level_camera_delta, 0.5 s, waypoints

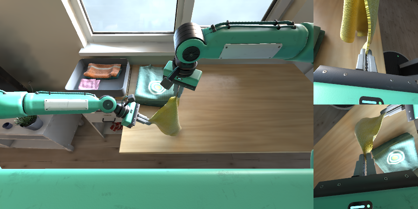R 80 387 328, 0 100 8, -90 -3 44, 5. L -40 573 304, 80 59 -10, -12 1 -99, 3. Base. Head 0 54. Camera 1460, 0 81 58, 100 0 0

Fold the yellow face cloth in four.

R508506475498530501502 L465469479503496526499 B500500500
